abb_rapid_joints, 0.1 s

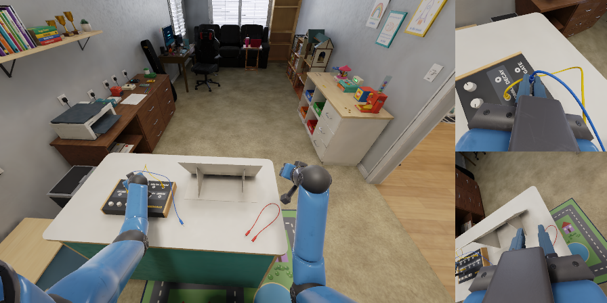R joints -2 14 132 0 -102 22, 555 -200 364, 71 2 -71, -24 -93 -26, 30. L joints 24 31 52 -34 -38 45, 666 564 121, 52 61 -60, 76 -65 1, 11. Torso joints 792. Base. Camera 92 5 887, 74 4 -67, 6 -100 0
T_ROB_R: MoveAbsJ [-1.9,14.2,131.5,-0.1,-101.5,22.1], vmax, fine, tool0;
T_ROB_R: g_MoveTo 29.5;
T_ROB_L: MoveAbsJ [23.8,31.0,51.6,-34.4,-38.3,44.6], vmax, fine, tool0;
T_ROB_L: g_MoveTo 10.6;
Set_torso [791.7];
Set_base [0.0,0.0,0.0];

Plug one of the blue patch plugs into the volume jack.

T_ROB_L: MoveAbsJ [23.9,31.4,50.0,-35.2,-37.2,45.6], vmax, fine, tool0;
T_ROB_L: g_MoveTo 0.5;
